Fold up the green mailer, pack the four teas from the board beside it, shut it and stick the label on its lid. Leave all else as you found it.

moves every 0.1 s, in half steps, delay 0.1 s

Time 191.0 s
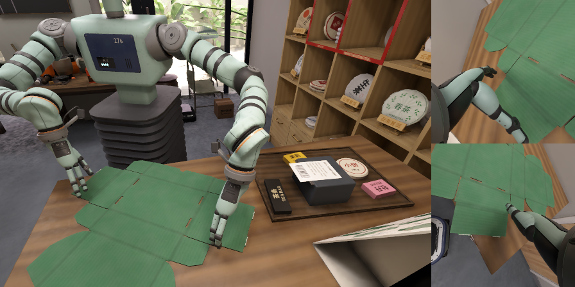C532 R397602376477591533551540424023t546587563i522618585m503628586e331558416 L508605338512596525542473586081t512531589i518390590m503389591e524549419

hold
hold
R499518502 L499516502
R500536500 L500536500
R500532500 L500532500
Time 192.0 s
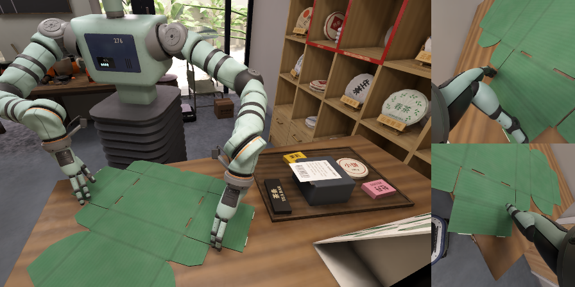C532 R397609376477592533552540425024t546587563i522618584m503629585e332562418 L508612342512596524541473587081t512531589i518390589m503388590e525552421

R485498509500496500500m501499502 L502498566502496501500
R485496509500496500500 L499498567502494501500m501502502
R487496505502494501500 L498498565502494501500
R486498503502494501500m500499501 L497498562502496501500
R488498501500496500500m499500500 L496498559503496499500
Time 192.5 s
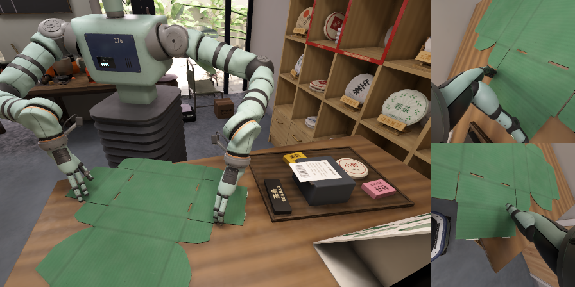C532 R393609378475592532556540427024t546587563i522618584m504630585e328562419 L508612360510596524537474589081t512531589i518389589m504389591e535546435

R488498501500496500500m499500500 L496498559503496499500i500501501m500502501
R488498501500496500500m500499501 L495498561504496502500
R490498502500496500500m500499501 L492498562504494502500m500503501
R492498503502494501500 L492498562503494499500e511470531
R492498503m500498502 L492498562503496499500i501501501e509464528
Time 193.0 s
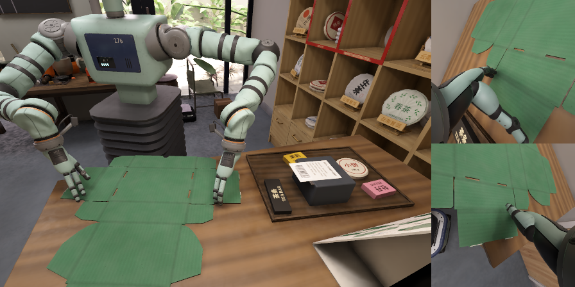C532 R391609378474592531559540430025t546587563i522619584m504630584e326562420 L507612376509596525532474591081t512531589i517390590m503389591e540535445

R493498501500496500500m500497503 L491498561502496501500e507460523
R493498501500494500500m500497503 L489498561502494501500e502456516
R494498504500494500500 L491498561503494499500
R496498505500496500500m500498502 L491500561503496499500
R497498503500496500500i500500499m500498503 L488500562503496499500i500501500m501501501
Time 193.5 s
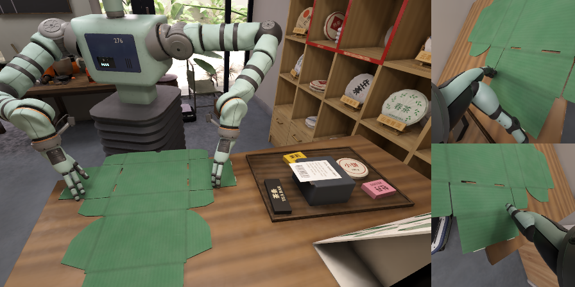C532 R389609378473592530562540433024t546587563i522619584m503629585e325562421 L505612390508597525528474592081t512531589i518390590m503390591e542522452

R497498503502496501500m500498503 L487498560504496500500
L491498540
R499496502500498500500i500500499m501498502 L497496516i499500500e497490497
R501484498i501503496 L503484503m502504503e499490506
R502472495m501499501 L503470499m502505503
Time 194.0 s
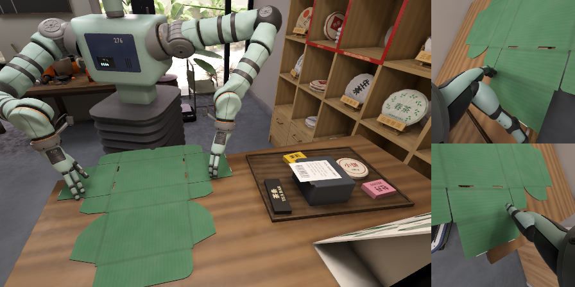C532 R389609378472592529564540435022t546587563i522616586m503628587e325562421 L503612401507596526526473593081t512531589i518390590m503388590e540512452

R502476496m500501499 L501474498m500501501
Rm500502498 L500488500500500500500
Ri500503496 Lm499498499
hold
R497498503
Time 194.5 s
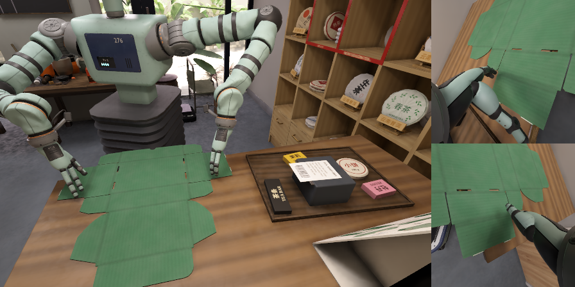C532 R389605377472592529564540435023t546587563i522618585m504629586e325560419 L503608400507596526526473593081t512531589i517390590m504390591e541512455

R495498502500502500500 L496496500 B500500502
R488496501 L489496495500502500500 B500501504
R481496503500502500500 L485496489500504500500 B499502507
R477498503500504500500 L482496486500504500500e464450432 B498502511
R472498503500506500500 L479494484500504500500 B498502514
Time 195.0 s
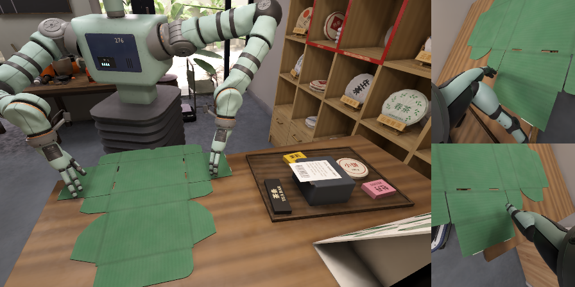C532 R389605377472591529564540435024t546587563i522618584m504629586e324559419 L503608400507596527526472592081t512531589i517390590m504390591e539507450

R467496505500506500500 L473496482500506500500 B498503516
R463496505500508500500 L468496477500508500500 B498504517
R461498505500508500500 L466496474500508500500 B498504519
R461498505500508500500e473504517 L465496471498508499500 B497504521
R458498506500508500500e472504518 L465496471498508499500 B497504522
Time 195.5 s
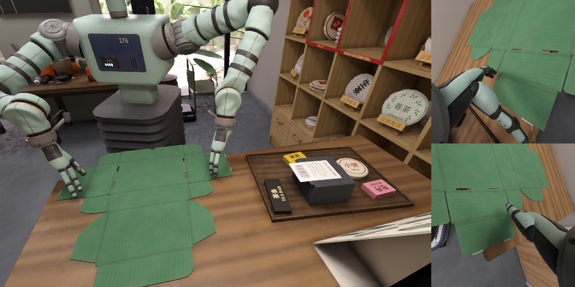C532 R389605376472592529564540434024t546587563i522618584m504629586e323559418 L503608400508596527526472592081t512531589i517390590m504390591e533499442

R456496507499508502500e469500517 L464496473499510502500 B497504522
R456496505500508500500 L462496472499510502500 B497505521
R457498503500510500500 L463496471498508499500 B497505521
R462498503500508500500 L468496473500506500500 B498504520
R463498504502506501500 L471496476500506500500 B498503518
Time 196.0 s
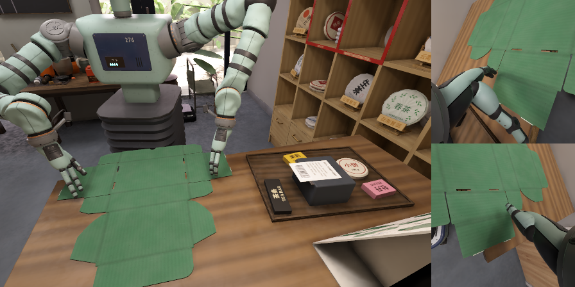C532 R389605377472592529564540434024t546587563i522618584m504629586e322559416 L503608400508596527526472593081t512531589i517390590m504390591e532498441

R465498504502506501500 L473496477498508499500 B498503516
R470498504500506500500 L475496482 B498503514
R477496503500506500500 L480496487500504500500 B498502511
R485496504 L486498492500504500500 B499502508
R488498503 L491496496 B500501506
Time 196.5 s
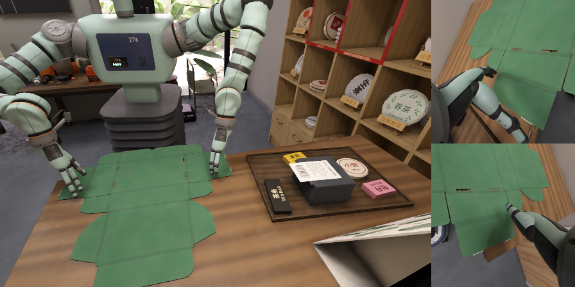C532 R389605377472591529564540434024t546587563i522619584m504629586e322558415 L503608400508596527526472593081t512531589i517390590m504390591e529497442

L495498498
hold
L499496502
Ri500500499
hold
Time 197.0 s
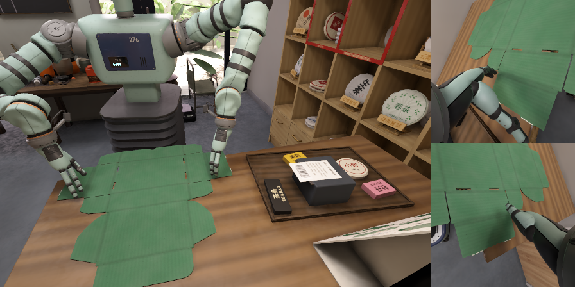C532 R389605376472591529564541435024t546587563i522619584m504629586e322558415 L503608400508596527526472593081t512531589i517390590m504390591e529497442

hold
Ri500500499 L499468502
Ri500503496 L499444502e485452515
L497458501e494468515
Le494490499
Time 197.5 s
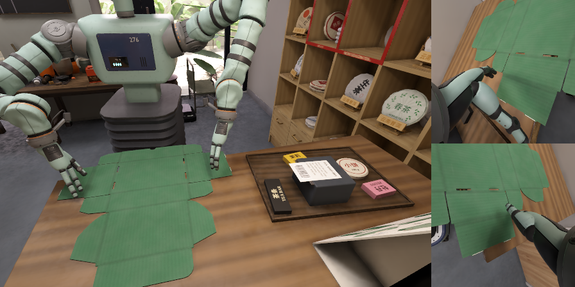C532 R389605376472591529564541435023t546587563i522617586m504629586e322558415 L503601400507596526526473593081t512531589i517390590m504390591e528492444

L499496502
hold
hold
L507492503499500497500
L524482504496498494500
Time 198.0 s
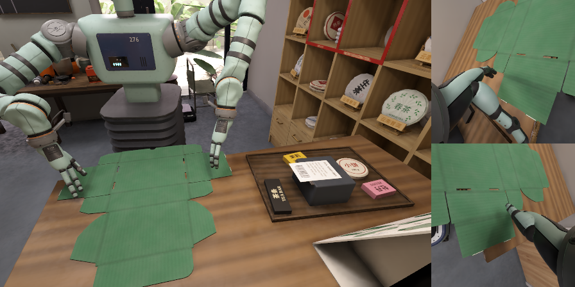C532 R389605376472591529564541435023t546587563i522618585m504629586e322558415 L503600400508596527526472593081t512531589i517390590m504390591e527490444

L545472507494496489500e526494540
L566462514492496483500e540496563
L577460523493496482500e548502580
L572464534495496482500e552518591
L557476545499500487500e556540597
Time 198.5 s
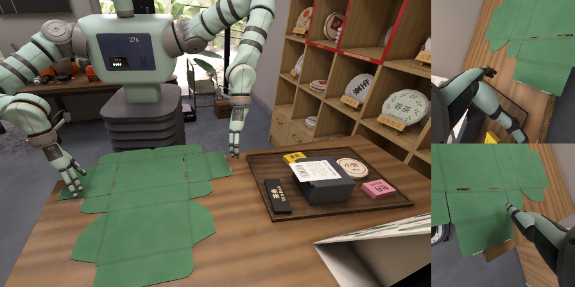C532 R389605376472591529564541435023t546587563i522618585m504629586e322558415 L520592403519596521519476595081t512531589i517390590m503390591e536490459

L528494551505508493500e556568592
L492512549506518501500e550594576
Ri501503497 L454524539508530506500e540618553
L418528527511542509500e531634524
L387524514508556512500e514648493
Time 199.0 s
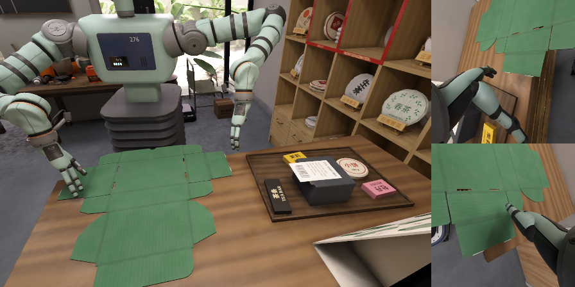C532 R389605377472591529564541435024t546587563i522619584m504629586e322558415 L519595414523595521535472589081t512531589i517390590m503390591e551512482

L370514502503566512500e500642465
Ri500501499 L367502499497570512500e485624445
L376490498494568508500e477602438
L395484500491560505500e471578437
L419482501492548503500e473556447
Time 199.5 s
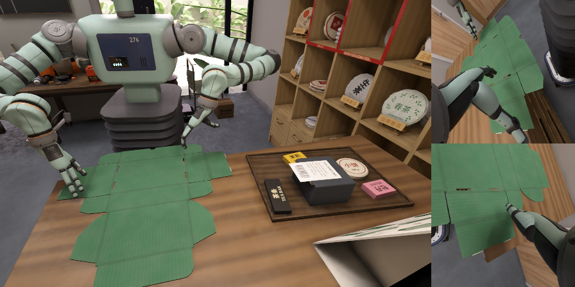C532 R389605376472591529564541435025t546587563i523621581m504629586e322558415 L485597414524597506583476550081t512531589i517390590m503390591e550547472

L446486503493532501500e479536463
L472490503495516502500
L490494502
hold
hold
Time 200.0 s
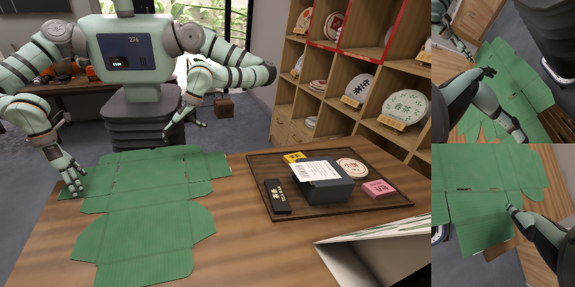C532 R389605376472591529564541435025t546587563i523621581m504629586e322558415 L475595414523597496592479532081t512531589i517390590m503390591e545556463

L499498502500500500500
hold
R495498502 L498498499 B500500502
R490498502500502500500 L493498497500502500500 B499501504
R483496504500504500500 L487496494500504500500 B499502508
R476496505500504500500 L484496491500504500500 B499502511
R472498503500506500500 L480498487500506500500 B498503514
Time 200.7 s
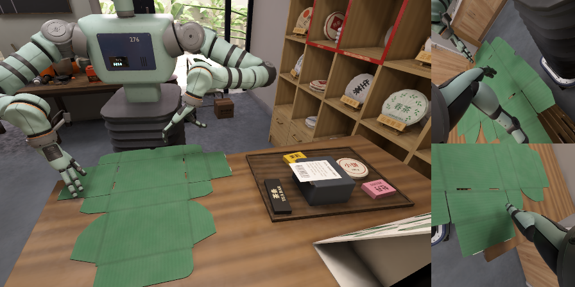C532 R389605377472591529564541435025t546587563i523621581m504629586e322558415 L475595414523597497592479532081t512531589i517390590m503390591e545557463

R466498503500508500500 L474498484500508500500 B498503517
R463496505500508500500 L472496483500508500500 B498504519
R459496504500508500500 L471496481500508500500 B497504520
R459498504500508500500 L469498480499508502500 B497504521
R458498506500508500500 L469498480499508502500 B497504521
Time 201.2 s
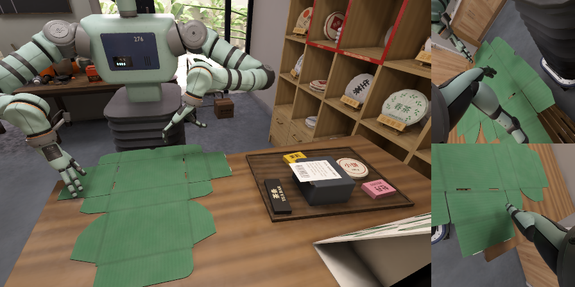C532 R389605376472591529564540435025t546587563i523621581m504629586e321556414 L475595414523597497592479532081t512531589i517390590m503390591e544560463

R458498506500508500500 L469496480500508500500 B497504521
R461496505500508500500 L471496481498508499500e477516464 B498504520
R463498504499508502500 L472496483498506499500e478516471 B498504519
R468498503499506502500 L476498485500506500500 B498504517
R472496503500504500500 L481498487500506500500 B498503514
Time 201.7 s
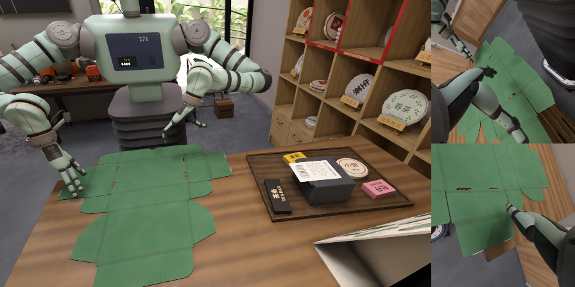C532 R389606376472592529564540435025t546587563i523621581m504629586e320554413 L475595414523597497592479532081t512531589i517390590m503390591e542563465

R479498504502504501500 L484498491499504502500 B499502511
R483496504500504500500 L487496494 B499502508
R490498502500502500500 L493496497500502500500 B499501505
R497498501
hold
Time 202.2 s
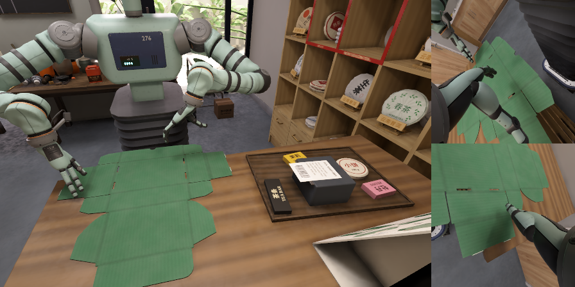C532 R389605377472591529564540435025t546587563i523621581m504629586e321552413 L475595414523597497592479532081t512531589i517390590m503390591e542564466

hold
hold
R492502492497488492500 L499508502
R482508481495476482500 L498520504
R480510476494472480500 L497524503
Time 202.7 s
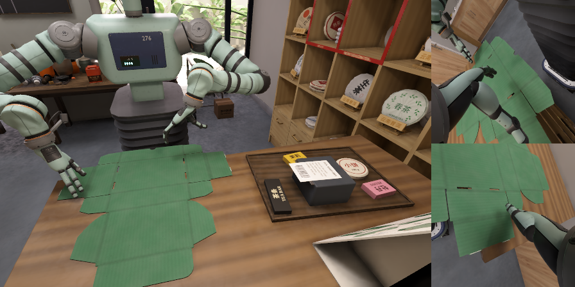C532 R388606375474593526570537439025t546587563i523621581m504629586e320552414 L475597414523597497592479532081t512531589i517390590m503390591e541564466

R480512476494472480500 L497524503
R483512475494472480500 L497524501
R484512471492472479500 L497524501
R487514470491472481500 L499524502
R488514473493472482500 L499522502
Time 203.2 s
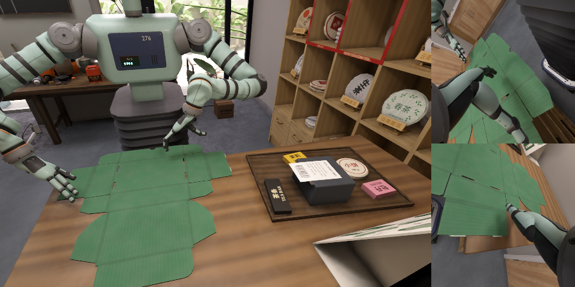C532 R384610367486598516588519457025t546587563i523621581m504629586e316557419 L474603414523597497592479532081t512531589i517390590m503390591e539569469

R489512471494472480500 L497522501
R491514470494472480500 L497522501
R494514469491472481500 L498512504
R497512468491472481500 L501502503
R497512468493472482500
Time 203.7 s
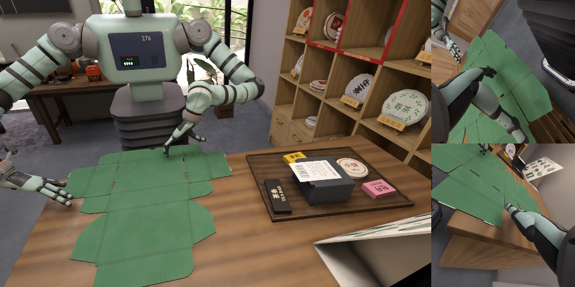C532 R381615357504600507599497485025t546587563i523621581m504629586e321564419 L474610414523597497592479532081t512531589i517390590m503390591e537573471

R498514469493472482500
R501514468493472482500
R503512469493474482500 L499500502
R508516477493480486500 L497514503e488518508
R514520489495486491500 L491526505e483526510
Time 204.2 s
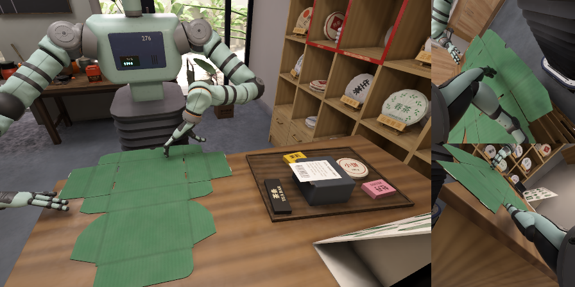C532 R381619348521598505597479510025t546587563i523621581m504629586e336567411 L474610414523597497592479532081t512531589i517390590m503390591e537573471

R528512501 L494518504e489516506
R540504509 L498506504e497504501
R545498511499500502500
R543498512
R527498508m500501499 L500492500
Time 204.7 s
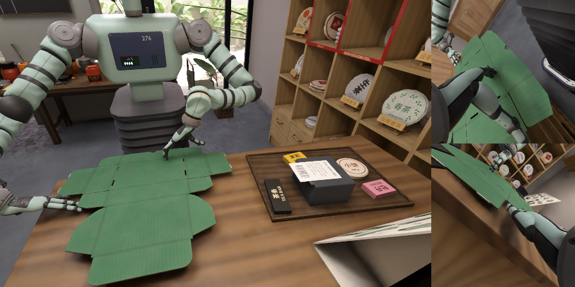C532 R391623348524597504596476517025t546587563i523621581m504629586e343568408 L472613415522598497592480533081t512531589i517390590m502390590e535576472

Rm500500499 L501484492500500500500m502499501
Rm500501499 L509480456501502507500m501500500
Rm500501498 L518486418504504517500
Ri500498502m500500499 L522502400504506526500e472502455
Rm500499501 L520518404504506530500e460512456
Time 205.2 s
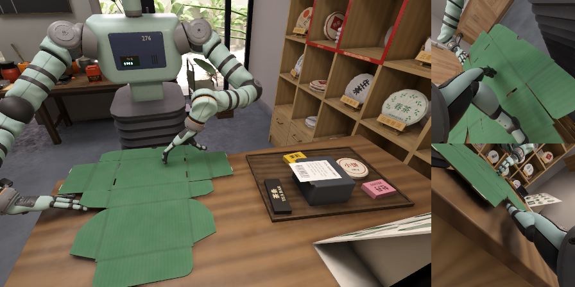C532 R394623349524597504596476517025t546587563i523621581m504629585e344569408 L475611402513599499595488530081t512531589i517390590m504389591e534574467

Ri500500499 L512526442502504521500
Ri500501498 L504528482m499500500
L501528498
R500490504499500502500 L499530502
R503466503497500512500i500501499 L499528502m499502503
